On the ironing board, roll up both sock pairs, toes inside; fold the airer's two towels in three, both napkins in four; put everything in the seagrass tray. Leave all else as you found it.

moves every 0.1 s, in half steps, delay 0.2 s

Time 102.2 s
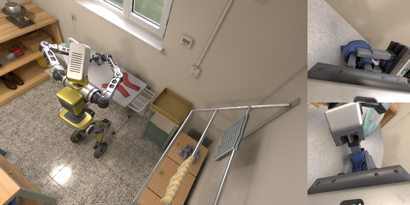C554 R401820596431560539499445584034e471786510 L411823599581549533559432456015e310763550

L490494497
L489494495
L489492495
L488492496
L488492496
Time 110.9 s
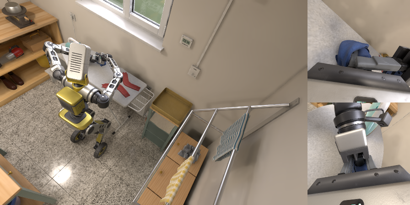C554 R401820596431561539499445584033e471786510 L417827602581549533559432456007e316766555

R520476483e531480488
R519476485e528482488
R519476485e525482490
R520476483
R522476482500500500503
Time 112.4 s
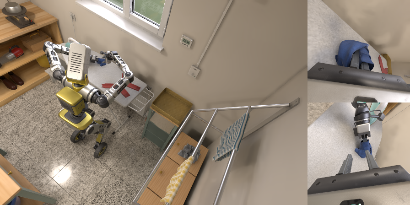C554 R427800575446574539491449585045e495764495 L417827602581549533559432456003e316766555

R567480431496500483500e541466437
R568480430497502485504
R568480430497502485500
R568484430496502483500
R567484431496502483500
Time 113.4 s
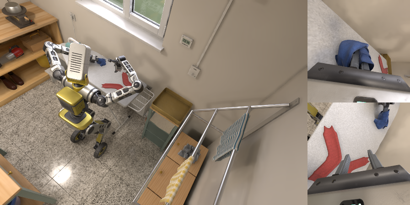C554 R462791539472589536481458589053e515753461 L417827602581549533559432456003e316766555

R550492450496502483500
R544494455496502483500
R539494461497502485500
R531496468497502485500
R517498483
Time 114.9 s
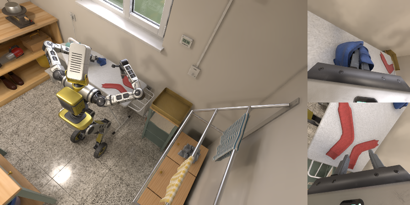C554 R479788522491594533475466591058e519753444 L418823601581547534557445439003e316764554

L503472498532518511500
L503472498532516511500
L505472497532516511500
L507474495532518511500
L507474495531518510500
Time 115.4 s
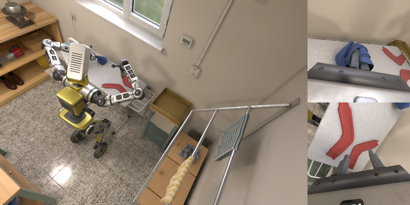C554 R479788522491594533475466591058e519753444 L418815601582546535551473418003e316758552

L505474494531516510500
L505474494532516511500
L507474493532518511500
L510474493532518511500
L510472493531518510500
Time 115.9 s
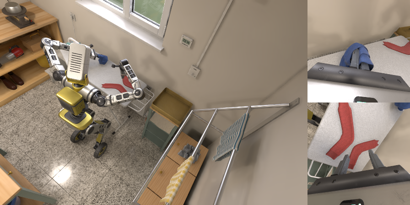C554 R479788522491594533475466591058e519753444 L420808599582544536538504408004e317753550

L510472490531516510500
L509474489531516510500
L511474488531518510500
L512474489531518510500
L512474489533518509500
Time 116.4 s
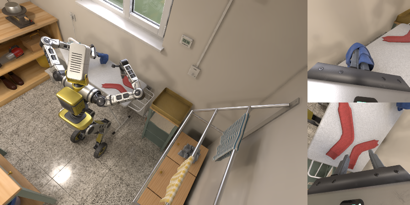C554 R479788522491594533475466591058e519753444 L423801597584542535521534408004e317749548

L515474487533518509500
L514476485533516509500
L514476485533516509500
L514476485533518509500
L514476485531518510500
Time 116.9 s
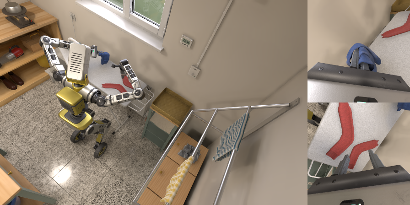C554 R479788522491594533475466591058e519753444 L426794593586539534503561421004e318746547

L514476485530516508500
L516476484532516507500
L517476483532518507500
L517478483532518507500
L515478482532516507500
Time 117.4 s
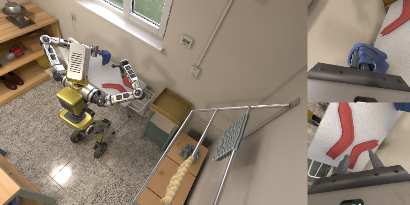C554 R479788522491594533475466591058e519753444 L430788589588536531487581443004e319743546

L516478481533516506500
L516478481533516506500
L515480482531516505500
L515480482531516505500
L515482482531516505500
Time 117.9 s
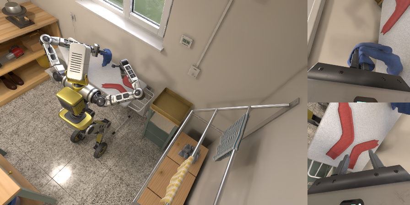C554 R479788522491594533475466591058e519753444 L435782585590533528474593472004e321741545

L516480481532516504500
L516480481532516504500
L516480481532516504500
L515484482532514504500e511484495
L515484480532514504500e511484495
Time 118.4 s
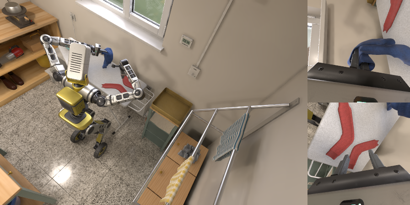C554 R479788522491594533475466591058e519753444 L439777580592530524468595504004e322741545

L517480479532514504500e499506508
L515482482531514503500e498518514
L516482484533514501500e503506508
L517482479531514503500e508496501
L517482479531514503500e508494501
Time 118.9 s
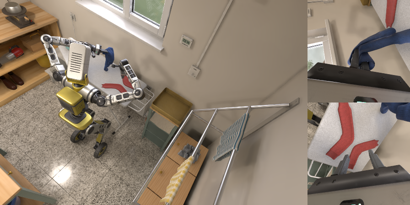C554 R479788522491594533475466591058e519753443 L443772575594527520467588535004e323741546

L515484480533514501500
L513486484537514504500
L508490490553518507500
L504494495570520510500
L500500500580520513500
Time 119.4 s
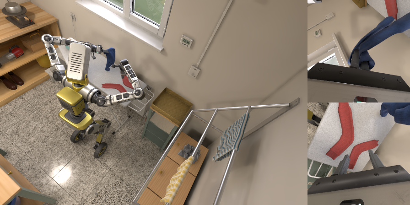C554 R479788522491594533475466591058e519753444 L447768570596524516471571565004e325741547

L500500500581520512500
L500498500581520512500
L500500500581520512500
L500500500582520513500
L500500500581520514500
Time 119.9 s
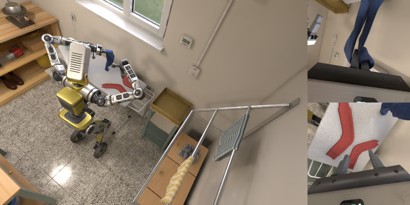C554 R479788522491594533475466591058e519753444 L447768570596524515483505598004e325740547

L500500500581520514500
L500500500580520513500
L500502500576520511500
L500500500566516510500
L500500500541510506500
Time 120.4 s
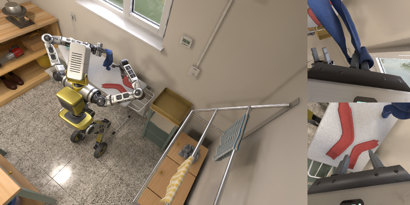C554 R479788522491594533475466591058e519753444 L447768570596524515504436577004e325739546

hold
hold
L500498500500500500500
hold
hold
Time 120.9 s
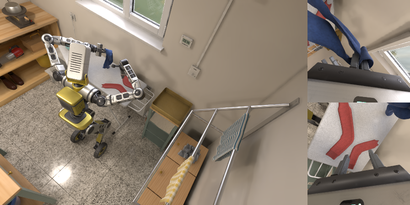C554 R479788522491594533475466591058e519753444 L447768570596524515511419558004e325740546

hold
hold
hold
hold
hold
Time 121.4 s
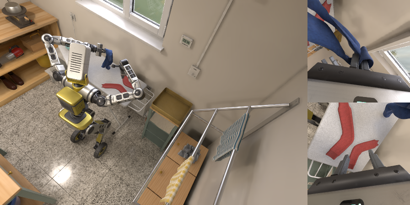C554 R479788522491594533475466591058e519753444 L447768570596524515511419558004e325739546

hold
hold
hold
hold
hold
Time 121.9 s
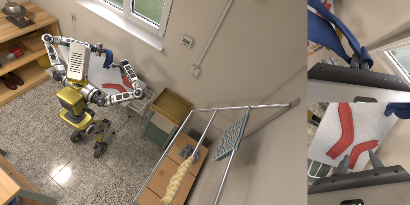C554 R479788522491594533475466591058e519753444 L447768570596524515511419558004e325739546

hold
hold
hold
hold
hold
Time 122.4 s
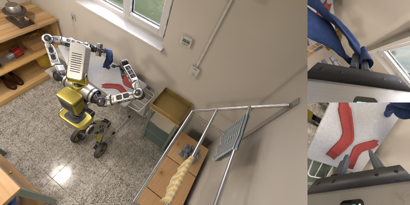C554 R479788522491594533475466591058e519753444 L447768570596524515511419558004e325739546

hold
hold
hold
hold
hold
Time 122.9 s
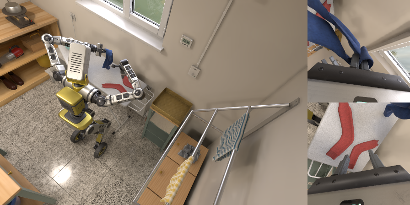C554 R479788522491594533475466591058e519753444 L447768570596524515511419558004e325739546

hold
hold
hold
hold
hold
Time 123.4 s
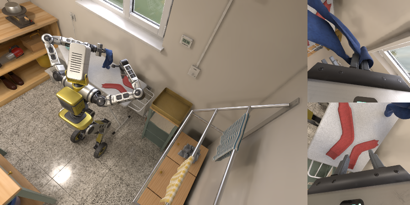C554 R479788522491594533475466591058e519753444 L447768570596524515511419558004e325739546

hold
hold
L500500500522506504500
L500500500546512507500
L500500500566516510500
L500500500577518512500
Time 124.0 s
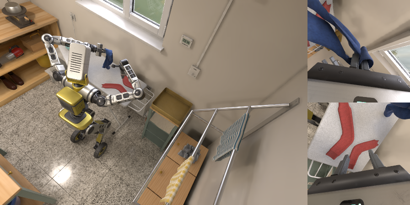C554 R479788522491594533475466591058e519753444 L447768570596524515513416553004e325739546

L500500500581520512500
L500500500581520512500
L500500500581520512500
L500500500582520513500
L500500500581520514500
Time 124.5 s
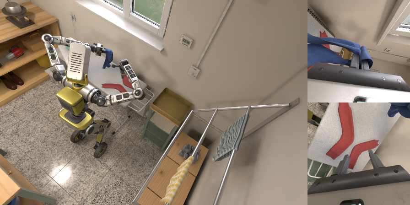C554 R479788522491594533475466591058e519753443 L447768570596524515526405486004e325740546

L500500500580520513500
L500500500581520512500
L500500500581520512500
L500500500574520512500
L500500500566518510500
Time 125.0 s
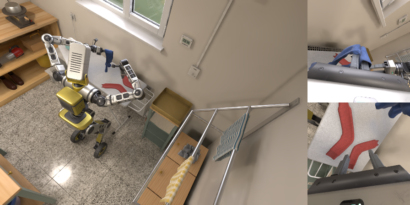C554 R479788522491594533475466591058e519753444 L447768570596524516527445421004e325739546

L498500501556514510500
L500500500546510507500
L502500499527506503500
hold
hold
